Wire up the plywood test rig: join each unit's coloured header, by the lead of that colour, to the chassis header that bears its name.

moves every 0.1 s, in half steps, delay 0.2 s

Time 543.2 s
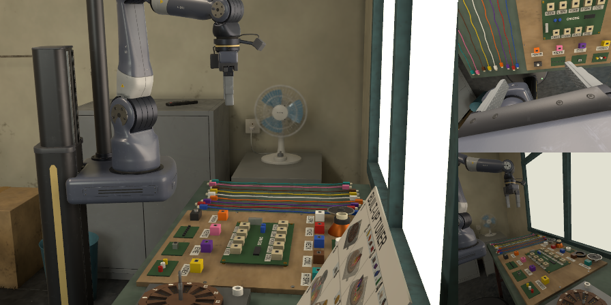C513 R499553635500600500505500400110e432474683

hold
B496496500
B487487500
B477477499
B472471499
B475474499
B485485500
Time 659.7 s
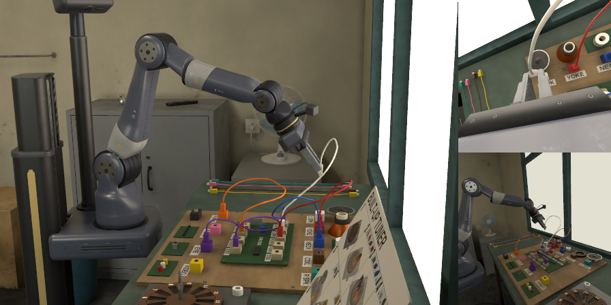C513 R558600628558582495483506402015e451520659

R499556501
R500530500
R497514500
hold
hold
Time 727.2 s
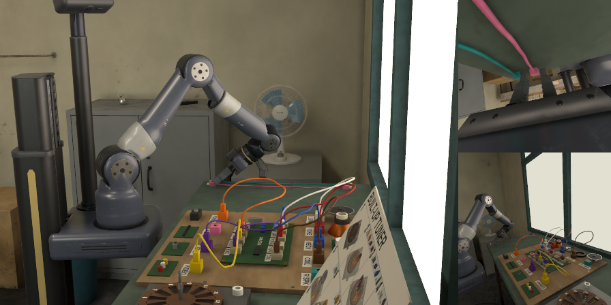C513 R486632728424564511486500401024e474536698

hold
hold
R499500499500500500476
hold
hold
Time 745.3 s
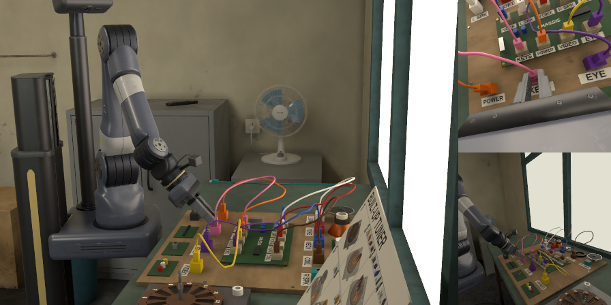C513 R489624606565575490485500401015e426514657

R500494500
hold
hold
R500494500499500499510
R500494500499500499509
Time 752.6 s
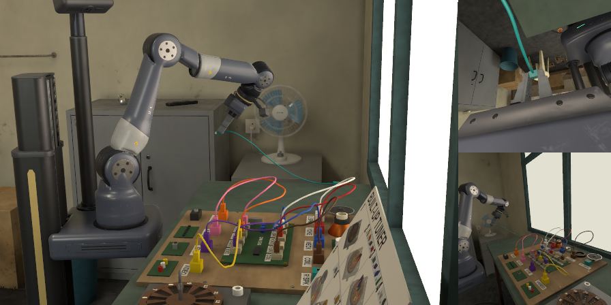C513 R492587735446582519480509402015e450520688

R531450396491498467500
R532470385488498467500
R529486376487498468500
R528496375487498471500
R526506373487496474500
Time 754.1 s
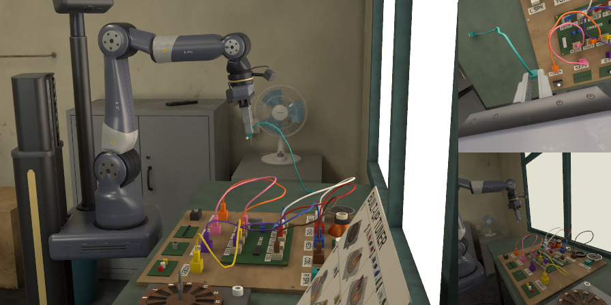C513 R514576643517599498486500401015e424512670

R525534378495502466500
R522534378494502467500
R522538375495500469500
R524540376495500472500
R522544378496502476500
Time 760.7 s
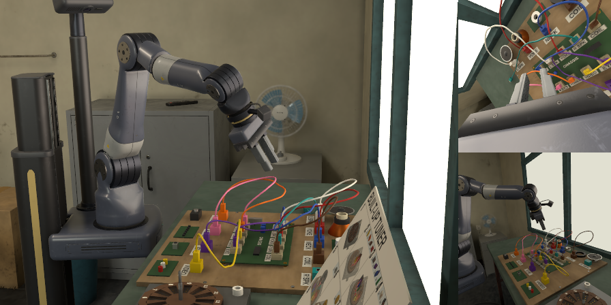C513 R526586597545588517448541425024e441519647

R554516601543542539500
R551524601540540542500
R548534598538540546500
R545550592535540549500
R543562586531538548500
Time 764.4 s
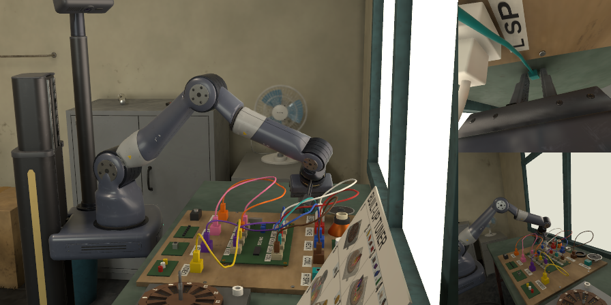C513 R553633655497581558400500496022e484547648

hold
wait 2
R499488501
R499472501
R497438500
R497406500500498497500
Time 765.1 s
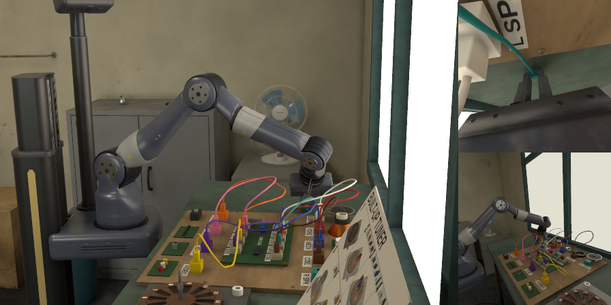C513 R553632655498581558400500496015e484547648

R497384500499496493500
R499380499496492487500
R498392486493490481500
R495410469491488478500
R493428435487484471500
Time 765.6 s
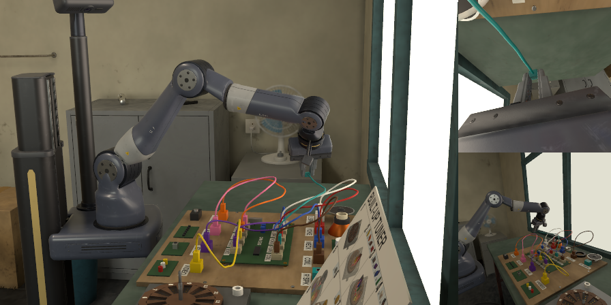C513 R553604654502583556401507492015e476538650

R491442406481478463500
R489456386479476460500
R489466378476474460500
R490476375474474461500
R491480374471474461500
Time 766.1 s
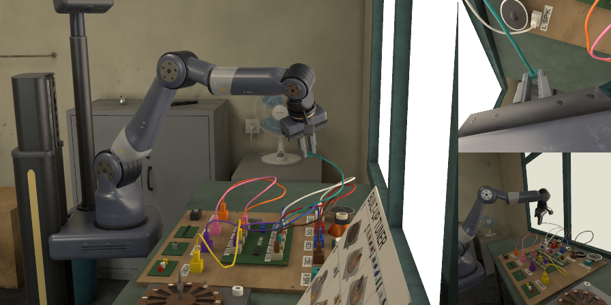C513 R551588631519587545411535471015e467532647

R491484374469474464500
R490488375466474466500
R490490375464474468500
R490492372461474468500
R491496374461476471500
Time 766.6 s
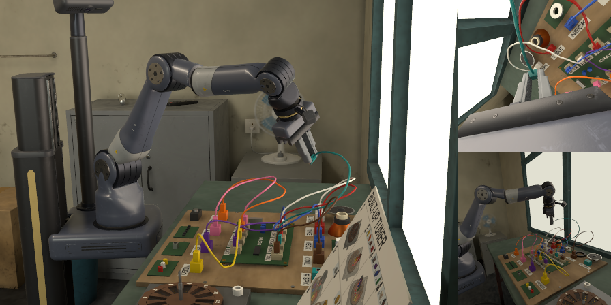C513 R549583596541587527438548438015e461532637

R491496374460476472500
R491500374458476473500
R490504372454478475500
R490510375454480477500
R491520382458482482500
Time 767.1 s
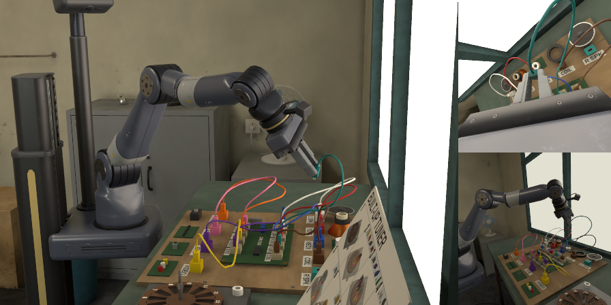C513 R546583561559580507467532411015e458538624

R493536405468486486500
R496552432475490491500
R498574466482494492500
R497592491487496495500
R499596501
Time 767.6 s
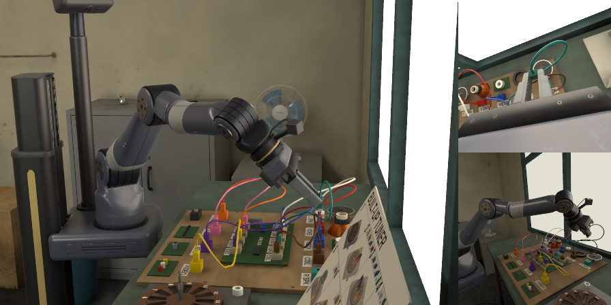C513 R544593535570571492483505402015e458550611

R500592503497500500500
R500574503
R498554504
R498528504
R499512501
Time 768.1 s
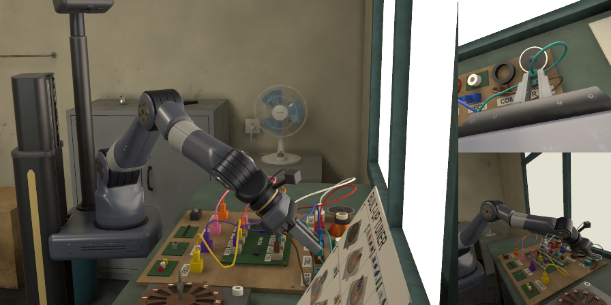C513 R544617534571570489485501401015e458553609

R499504501
hold
hold
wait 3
R500498503
hold
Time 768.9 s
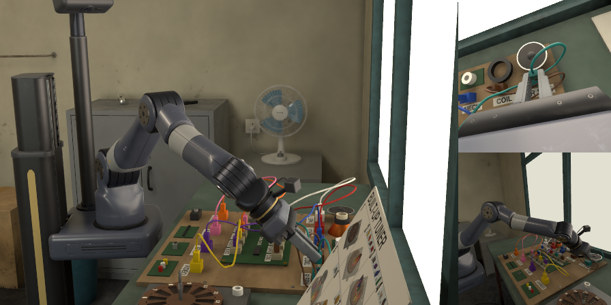C513 R544620534571570490485501401015e459554609

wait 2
R489492502499500499500
R479488504
R470486506
R469490508
R470494506
R476500504
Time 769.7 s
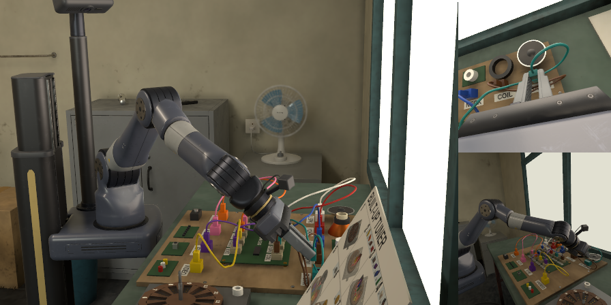C513 R540619535571569489485500401015e456550610

R486504502
R494508503
hold
R499502501
hold
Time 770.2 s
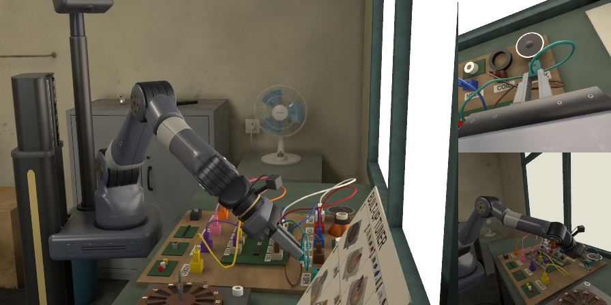C513 R535619536571569489485500401015e454548610

R499498501
hold
R491498503
R484498504
R476498504
R474500505
R480502505
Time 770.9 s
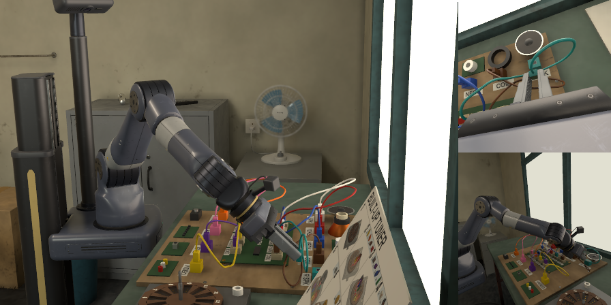C513 R534620536571569489485500401015e453547611

R490502504
R496502501
hold
hold
hold
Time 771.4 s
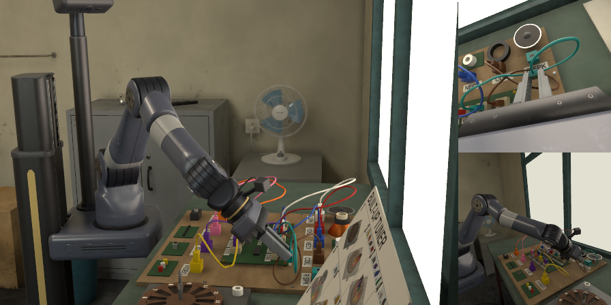C513 R530620537571569489485500401015e451545611

R501502501
R504506502
R511504500
R520500498
R528500498
R533500497
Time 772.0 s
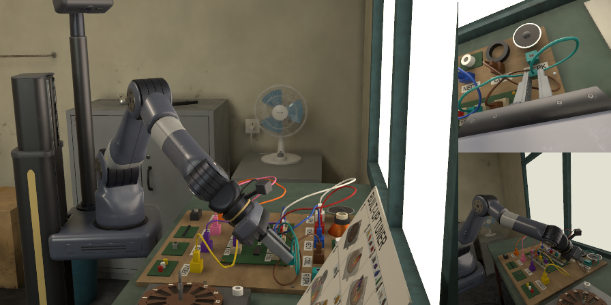C513 R531621536571569489485500401015e452546611

R535498497
R534498498
R528500498
R524498496
R517498498
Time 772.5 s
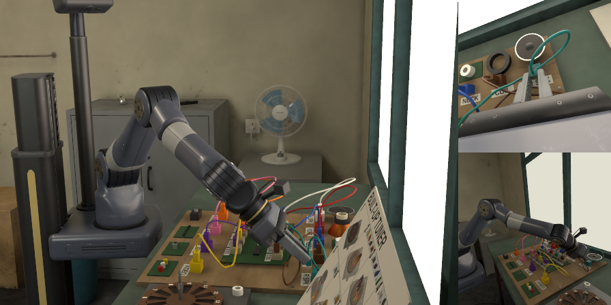C513 R540622535571570489485500401015e457551609

R508498500
R501498501
hold
hold
hold
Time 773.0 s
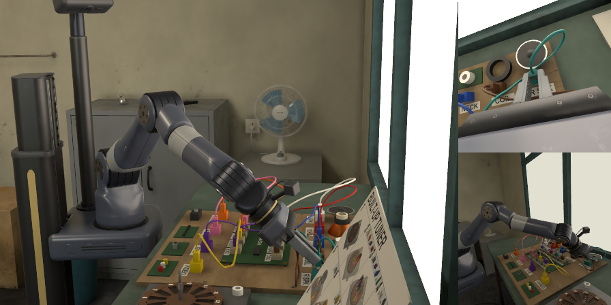C513 R544622535571569489485500401015e459554609

R500500500499498501500
hold
R500502503500500500500
R499504501
R500508500
R500514500
R500522503
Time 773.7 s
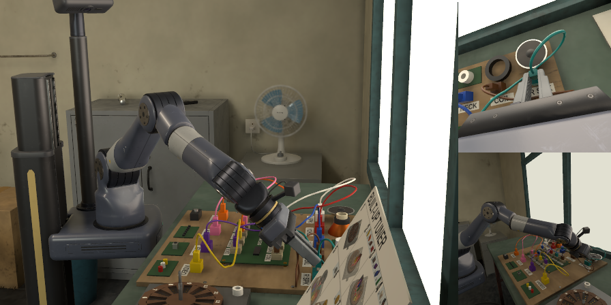C513 R544622534571570489485500401015e459554608

R500532503
R501538501
R501540501
R501526501
R499518501
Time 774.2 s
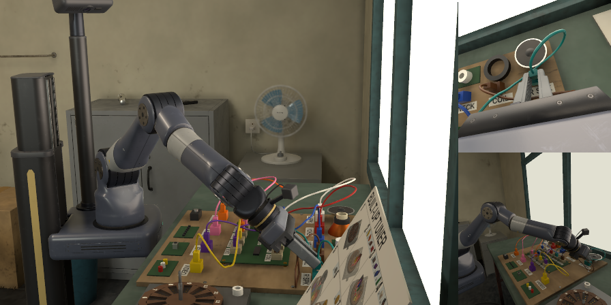C513 R544624535572568489485500401015e459555608

R499508501
R499500501
R499494501
hold
R499494501
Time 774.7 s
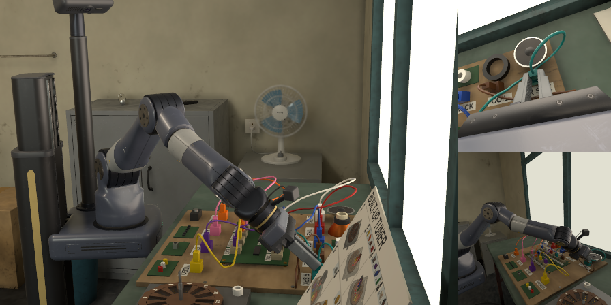C513 R544624534571569489485500401015e459555608

hold
hold
R499494501500500500510
R499494501500500500509
hold
hold
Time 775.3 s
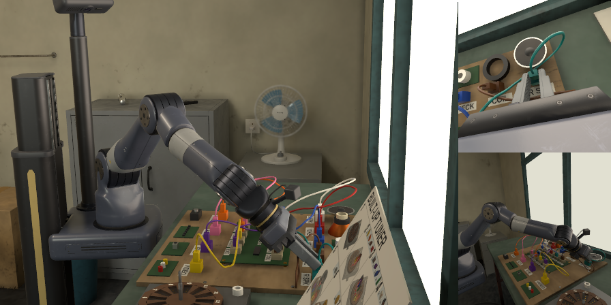C513 R544624534571570489485500401022e459555608

R496496501
R489488502
R474464505
R457432510
R452402510
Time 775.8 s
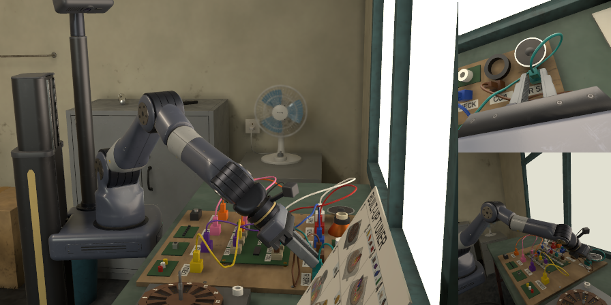C513 R542622535571570489485500401024e458554608

R455382507
R466376507500500500500
R476372506
R484374504500500500540
R491386503500500500540
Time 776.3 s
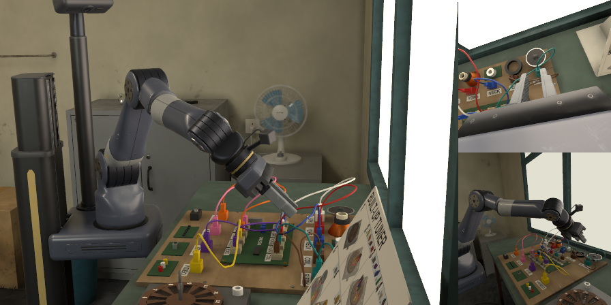C513 R531593536571570489485500401024e450540615

R497414503500500500540
R499450501500498500540
R500478500500498500540
R500494500500500500540
R500498503499500499540
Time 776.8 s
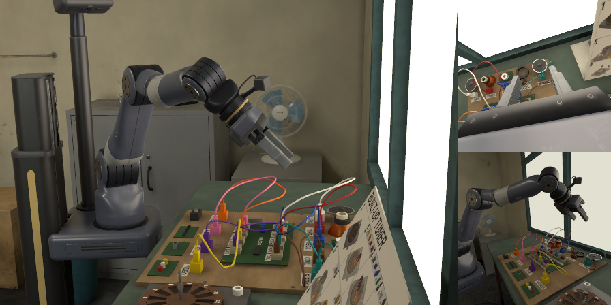C513 R530570537571570489485500401059e448538617

R500498503499500499537
hold
hold
hold
hold
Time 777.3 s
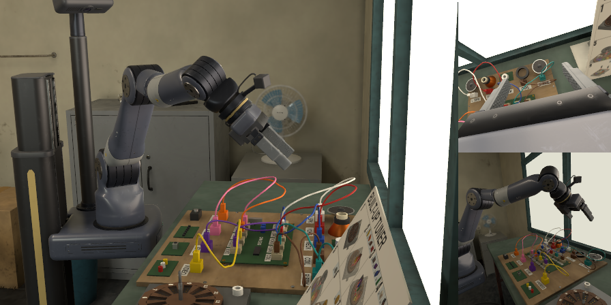C513 R530569537571570489485499401104e448538617

hold
hold
hold
hold
hold
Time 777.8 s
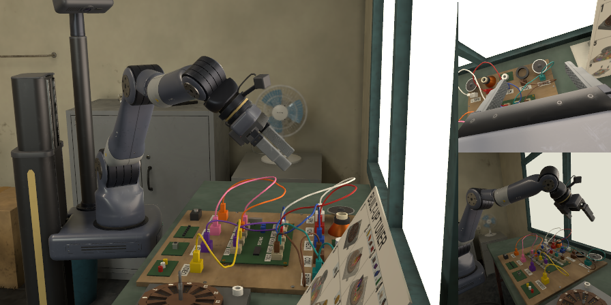C513 R530569537571570489485499401110e448538617

hold
hold
hold
hold
hold
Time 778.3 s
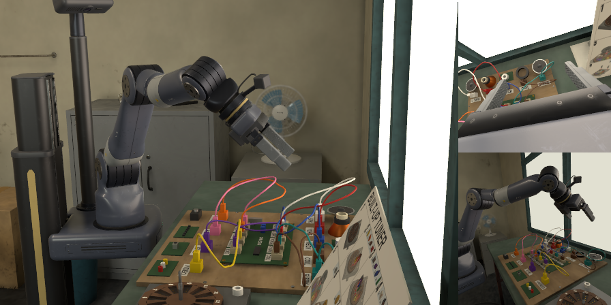C513 R530570537571570489485499401110e448538617

done
